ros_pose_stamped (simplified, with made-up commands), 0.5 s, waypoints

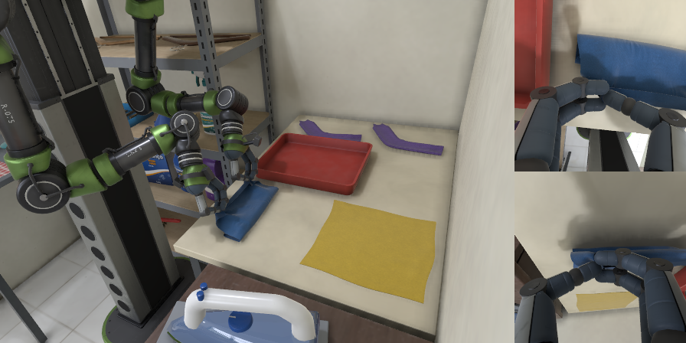R 350 -8 32, 36 13 -93, -19 98 7, 0, tips 0 -7 128, 12 3 130, -12 0 129. L 353 147 32, 29 -1 -96, 7 -100 3, 0, tips 0 12 127, 12 0 129, -12 0 129. Base. Camera 828 -572 592, -45 72 -53, 88 47 -11
right_pose: {position: {x: 0.3502, y: -0.0077, z: 0.0322}, orientation: {x: -0.086, y: 0.977, z: 0.052, w: 0.186}}
right_gripper: {position: 0.0000}
right_thumb: {thumb_x: 0.0000, thumb_y: -0.0073, thumb_z: 0.1278}
right_index: {index_x: 0.0115, index_y: 0.0026, index_z: 0.1303}
right_middle: {middle_x: -0.0115, middle_y: -0.0002, middle_z: 0.1293}
left_pose: {position: {x: 0.3532, y: 0.1471, z: 0.0320}, orientation: {x: 0.988, y: 0.034, z: 0.148, w: 0.009}}
left_gripper: {position: 0.0000}
left_thumb: {thumb_x: 0.0000, thumb_y: 0.0119, thumb_z: 0.1271}
left_index: {index_x: 0.0115, index_y: 0.0005, index_z: 0.1289}
left_middle: {middle_x: -0.0115, middle_y: 0.0001, middle_z: 0.1289}
base: {forward: 0.0000, left: 0.0000, turn_left: 0.000}

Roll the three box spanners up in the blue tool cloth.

right_pose: {position: {x: 0.3234, y: -0.0083, z: -0.0038}, orientation: {x: -0.066, y: 0.978, z: 0.041, w: 0.192}}
right_thumb: {thumb_x: 0.0000, thumb_y: -0.0063, thumb_z: 0.1258}
right_index: {index_x: 0.0115, index_y: 0.0026, index_z: 0.1283}
right_middle: {middle_x: -0.0115, middle_y: 0.0028, middle_z: 0.1283}
left_pose: {position: {x: 0.3262, y: 0.1510, z: -0.0040}, orientation: {x: 0.984, y: 0.034, z: 0.172, w: 0.010}}
left_thumb: {thumb_x: 0.0000, thumb_y: 0.0109, thumb_z: 0.1261}
left_index: {index_x: 0.0115, index_y: -0.0025, index_z: 0.1288}
left_middle: {middle_x: -0.0115, middle_y: -0.0019, middle_z: 0.1289}
base: {forward: -0.0001, left: -0.0005, turn_left: 0.000}
